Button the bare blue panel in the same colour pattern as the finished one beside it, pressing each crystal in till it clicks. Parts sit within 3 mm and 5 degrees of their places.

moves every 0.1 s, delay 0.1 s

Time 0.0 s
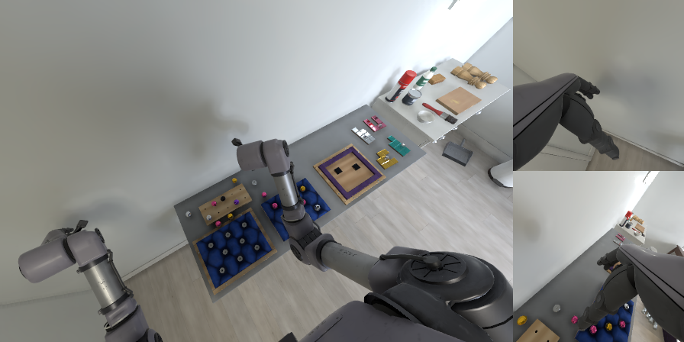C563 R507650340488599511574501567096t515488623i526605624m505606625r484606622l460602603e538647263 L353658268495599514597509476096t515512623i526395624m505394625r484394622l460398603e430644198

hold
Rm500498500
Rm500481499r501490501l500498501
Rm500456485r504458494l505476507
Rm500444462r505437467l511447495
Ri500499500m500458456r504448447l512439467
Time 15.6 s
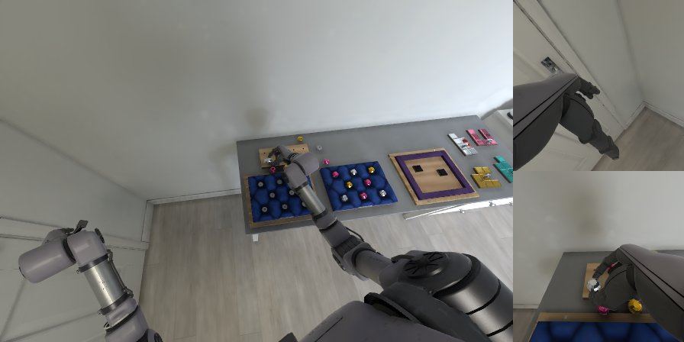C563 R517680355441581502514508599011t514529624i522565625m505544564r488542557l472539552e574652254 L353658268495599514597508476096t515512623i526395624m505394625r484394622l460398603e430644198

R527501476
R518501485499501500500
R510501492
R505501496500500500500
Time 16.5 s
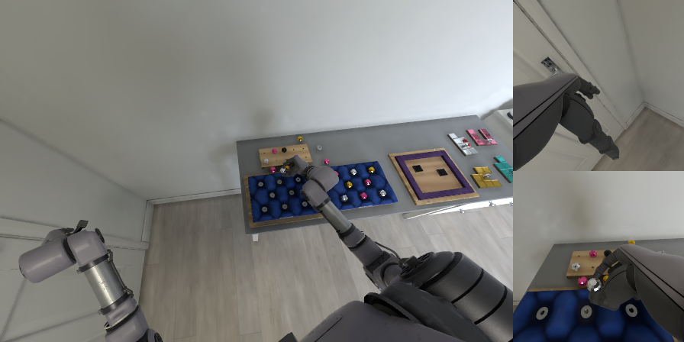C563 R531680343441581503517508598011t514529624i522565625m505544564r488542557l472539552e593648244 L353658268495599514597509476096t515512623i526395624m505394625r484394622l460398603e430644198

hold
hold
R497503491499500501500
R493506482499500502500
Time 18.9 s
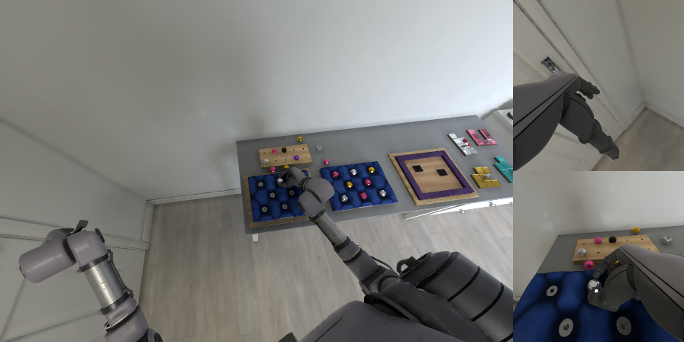C563 R527688334439579502517510598016t515526624i522569626m505544564r488542557l472539552e588650234 L353658268495599514597509476096t515512623i526395624m505394625r484394622l460398603e430644198

R500492501502500499500t499490500i500506500m500499504r500499503l500499503
R500485503504500499500t499490500m500500506r500499505l500499504
R501486509505500499500t500497500i500501500m500499507r500498506l500499505
R502491515506500498500t501502500m500500506r500499505l500499504
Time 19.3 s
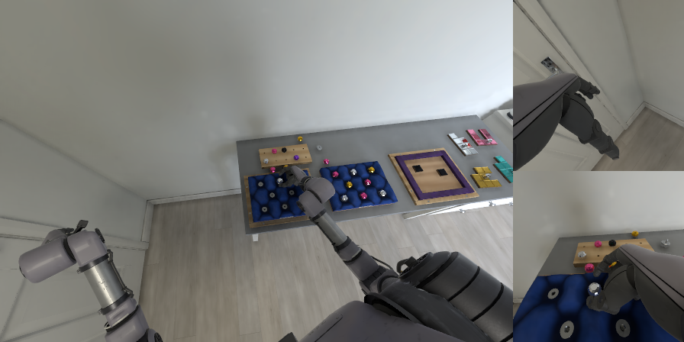C563 R527684335440580504517507598026t514518624i523574626m505544568r488541560l473539555e588650234 L353658268495599514597509476096t515512623i526395624m505394625r484394622l460398603e430644198

R502497514507500498500t501504500i500498500r500499504l500499503
R501502508507500498500
R500505503m500500501l500500501
R500506501
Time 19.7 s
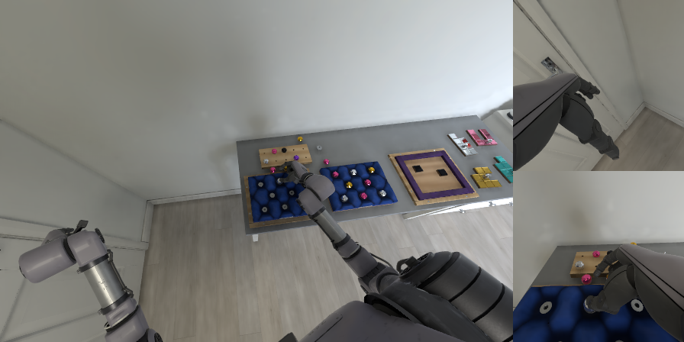C563 R528683340442581512517497599024t515520624i523573626m505544574r489540566l473537559e588650236 L353658268495599514597509476096t515512623i526395624m505394625r484394622l460398603e430644198

R501507501
R501510499
Rt497500500
Rt495500500
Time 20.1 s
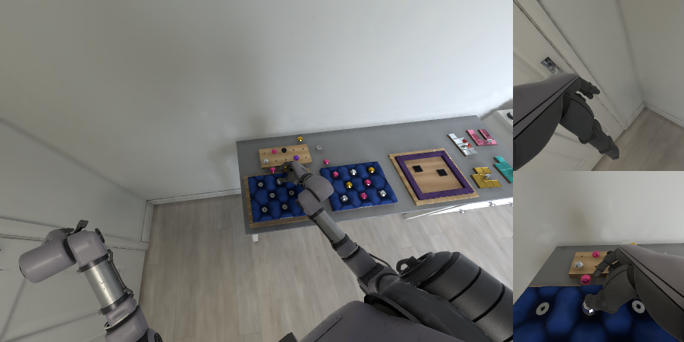C563 R528684341442580513517496599022t519521624i523573626m505543574r489540566l473538559e587650236 L353659268495599514597509476096t515512623i526395624m505394625r484394622l460398603e430644198

R500507498t493499500
hold
R500505499t492498501
R503497504500501499500t491498501
R507489511500502499500t491498501
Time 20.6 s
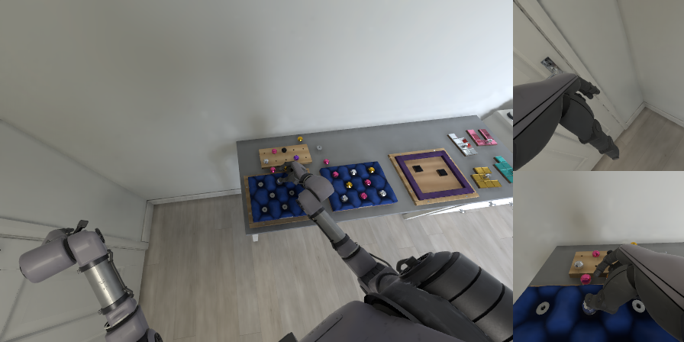C563 R529684342442580512517497598023t516520625i523573626m505543574r489540566l473538559e588650237 L353658268495599514597509476096t515512623i526395624m505394625r484394622l460398603e430644198

R515487526499504500500t493499500
R521490539498506501500t501500500
R524495545497508500500t504501500
R525499545497508500500t505501500
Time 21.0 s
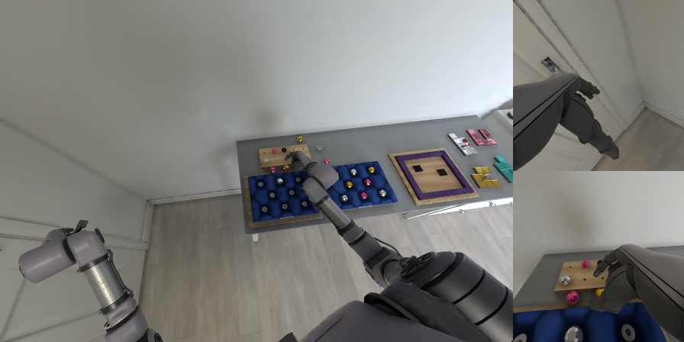C563 R536680354442580514524500597024t511519625i523573626m505543574r489540566l473538559e593648247 L353658268495599514597509476096t515512623i526395624m505394625r484394622l460398603e430644198

R524500544497508500500
R524500544497508500500
R524501544498508500500
R524503544498508500500
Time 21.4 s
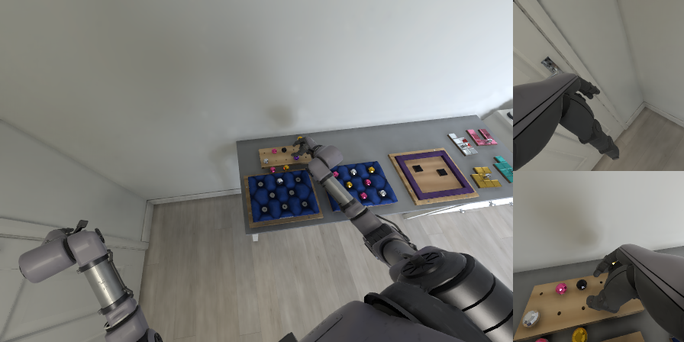C563 R548680377444581517536505593023t515520625i523573626m505543574r489540566l473538559e595642267 L353658268495599514597509476096t515512623i526395624m505394625r484394622l460398603e430644198

R523509542498507500500
R521516539498506500500
R516517530499504500500
R510514519
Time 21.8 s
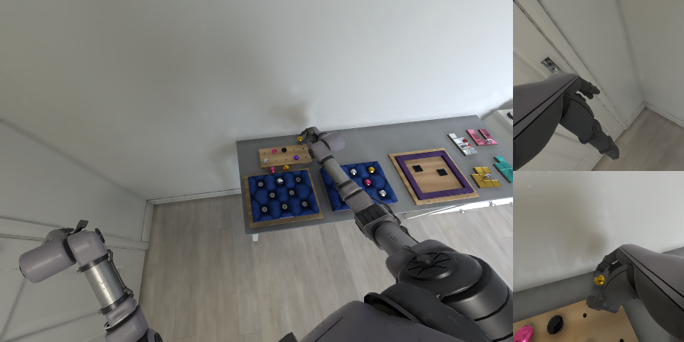C563 R557685393444581520544508590023t515520625i523573626m505543574r489540566l473538559e588639280 L353658268495599514597509476096t515512623i526395624m505394625r484394622l460398603e430644198

R505510509500501499500
R502505504
R500503501
R500501501
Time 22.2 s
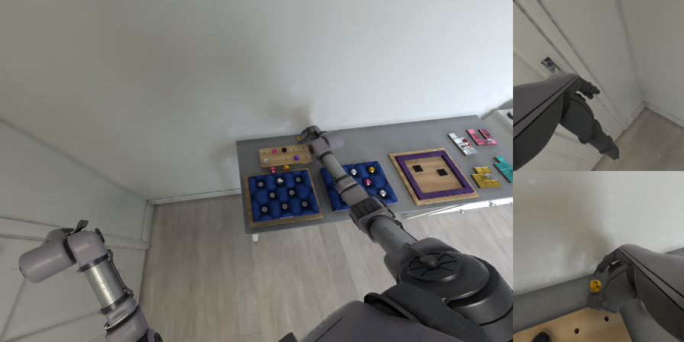C563 R559688396445581520544508589023t515520625i523573626m505543574r489540566l473538559e586638283 L353658268495599514597509476096t515512623i526395624m505394625r484394622l460398603e430644198

hold
hold
hold
R501503504
R503506508500501501500
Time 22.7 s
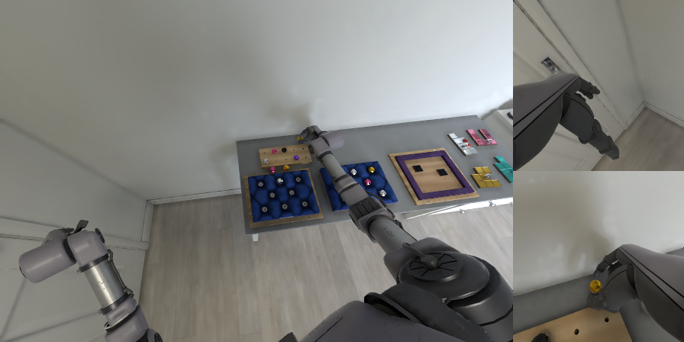C563 R559688397445581520545508589023t515520625i523573626m505543574r489540566l473538559e585638283 L353658268495599514597509476096t515512623i526395624m505394625r484394622l460398603e430644198

R502509507
R501511503t500503500i500499500
R500511500t500506500i499495500
R500508500t500506500i499492500
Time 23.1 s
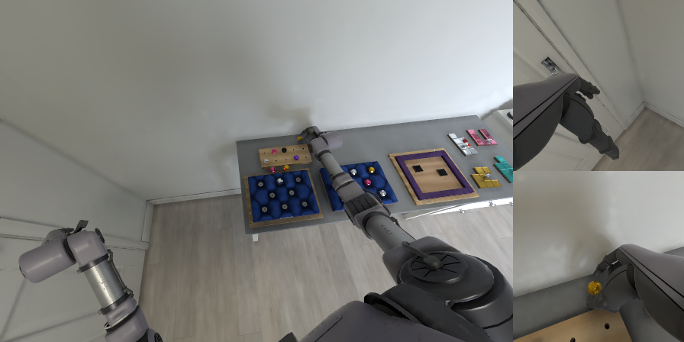C563 R559692399445581520545509589021t515521625i523572626m505543574r489540566l473538559e582637286 L353658268495599514597509476096t515512623i526395624m505394625r484394622l460398603e430644198

R500505501t500506500i499495500
Rt500506500i499495500
Rt500503499i500498499
Rt501506498i500493498m500500498r500501498l500500498
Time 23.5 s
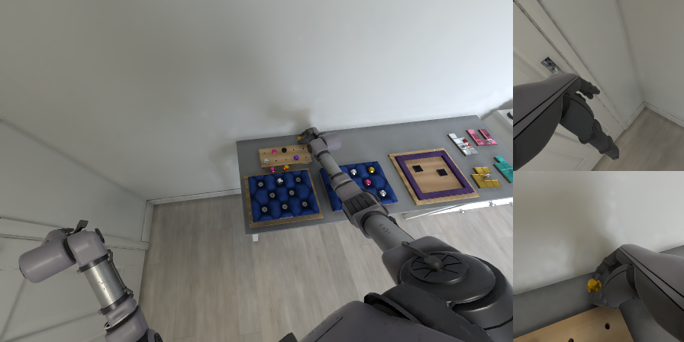C563 R559694399445581521545508589012t515527625i522566626m505543574r489540566l473538559e581637287 L353658268495599514597509476096t515512623i526395624m505394625r484394622l460398603e430644198

Rt501507498m500500497r500500497
Ri499493498m500500497l500500497
R500498500m500500497r500500497
R500488500m500500497r500500497l500500498
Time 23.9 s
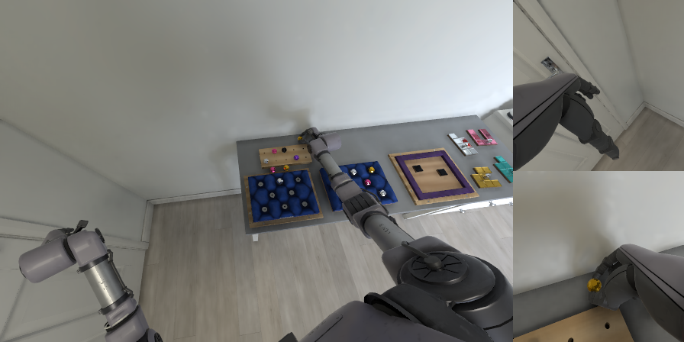C563 R559694399445581521545508589012t515528624i522565625m505544571r489540563l473538557e581637287 L353658268495599514597509476096t515512623i526395624m505394625r484394622l460398603e430644198

R500477498m500500497l500500498
R500474485500498500500m500500497r500500497l500500498
R498479470500497500500
R496487459500496500500m500500497r500501498l500501498
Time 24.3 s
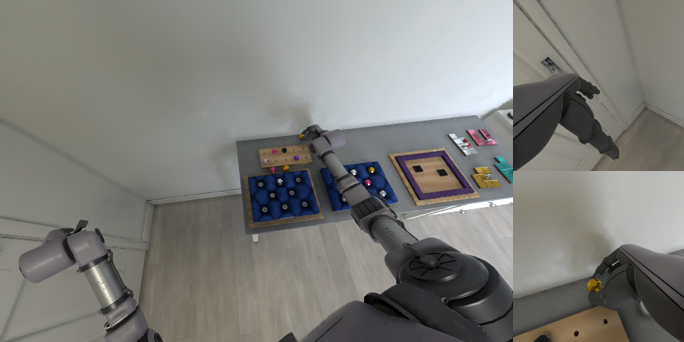C563 R559685394445581520544508589012t514528624i522565625m505544567r489540560l473538554e587638283 L353658269495599514597509476096t515512623i526395624m505394625r484394622l460398603e430644198

R495493456500495501500
R495496454500494501500
R496499453499494500500m500501499r500501499l500501499
R496499454499495500500
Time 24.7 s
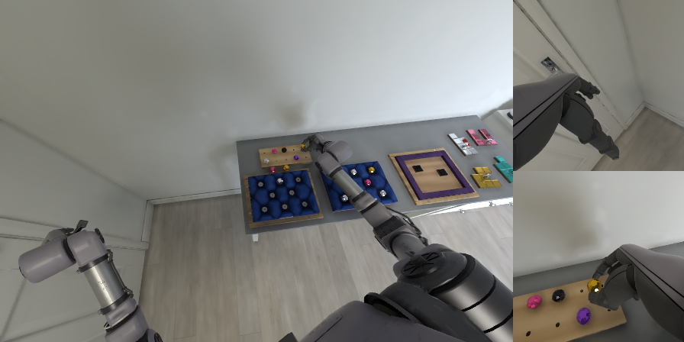C563 R557682375444581516538508592012t514528624i522565625m505544565r488541558l473539553e602638268 L353658268495599514597508476096t515512623i526395624m505394625r484394622l460398603e430644198

R496499455500495501500
R496498455500495501500
R496497457500496501500
R497497466499497501500
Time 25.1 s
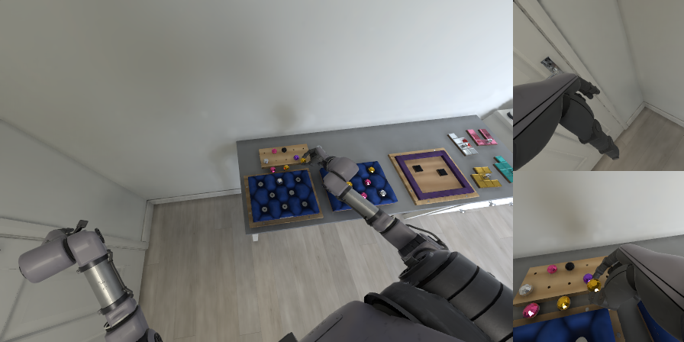C563 R555681355443581512532508595012t514528624i522565625m505545564r488542557l472539552e614635255 L353658268495599514597508476096t515512623i526395624m505394625r484394622l460398603e430644198

R498497477
R499498488500499500500
R499499495
R499500498
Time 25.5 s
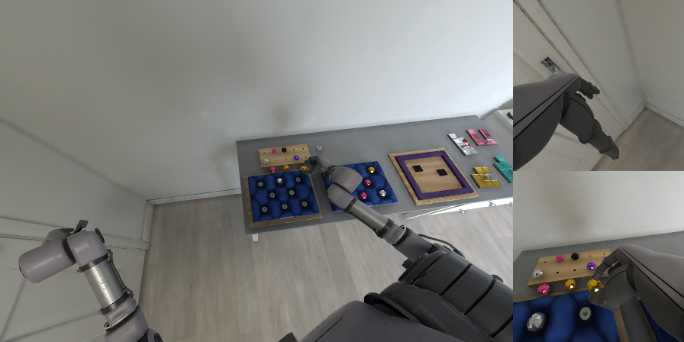C563 R554680346442581511530508595012t514528624i522565625m505545564r488542557l472539552e620631248 L353658268495599514597509476096t515512623i526395624m505394625r484394622l460398603e430644198

hold
hold
R500500500
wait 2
R495502491
R490505483
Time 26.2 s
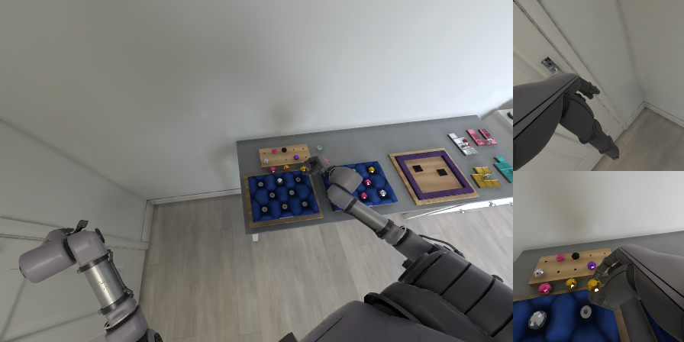C563 R554680345442581511530509595012t514528624i522565625m505545564r488542557l472539552e620631248 L353658268495599514597509476096t515512623i526395624m505394625r484394622l460398603e430644198

R488508479499500500500
R490510483
R494510491
R498510497
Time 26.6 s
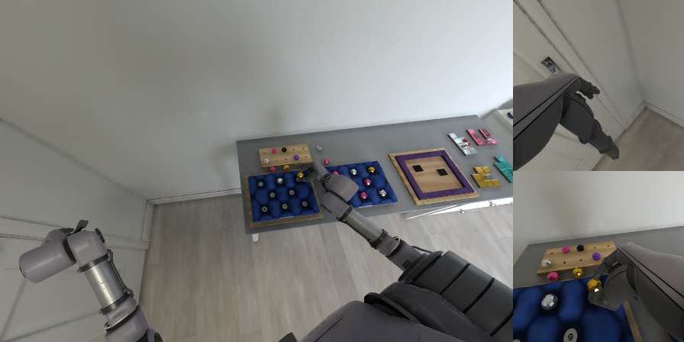C563 R550683338442581510530509595012t514528624i522565625m505545564r488542557l472539552e614636240 L353658268495599514597509476096t515512623i526395624m505394625r484394622l460398603e430644198

R500509500
R500508500
R500505500
hold
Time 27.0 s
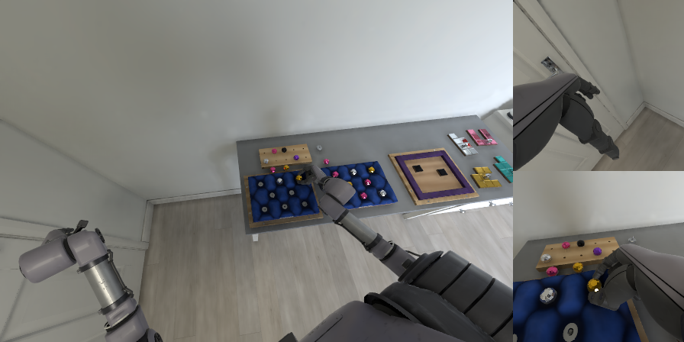C563 R549687337442581510530509595012t514528624i522565625m505545564r488542557l472539552e611639237 L353658268495599514597509476096t515512623i526395624m505394625r484394622l460398603e430644198

hold
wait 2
Rt501504499i500497499
Rt500499500i500499500
Ri500501500
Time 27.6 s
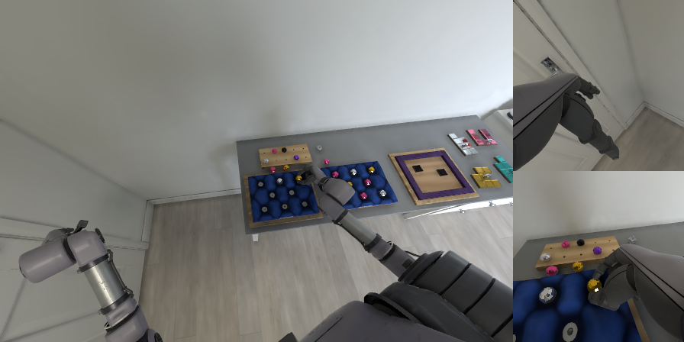C563 R549688337442581510530509595012t514528624i522565625m505545564r488542557l472539552e611639237 L353658268495599514597509476096t515512623i526395624m505394625r484394622l460398603e430644198

Rt500499500
Rt500499500i500501500
Rt500498500i500501500
Rt500496500i500503500
